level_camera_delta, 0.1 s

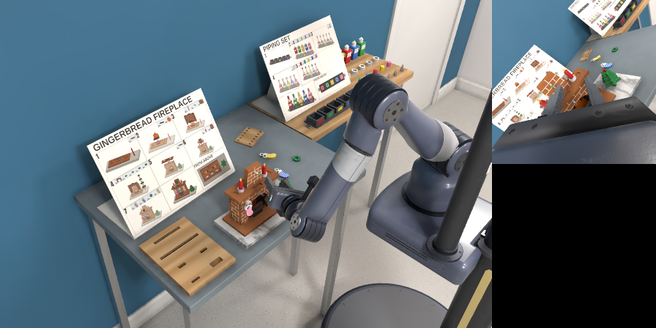R 87 896 1008, -28 22 93, 90 39 18, 43. Base. Camera 1060, 0 63 77, 100 0 0

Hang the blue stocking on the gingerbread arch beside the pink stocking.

R524495540485530509500 B500500500
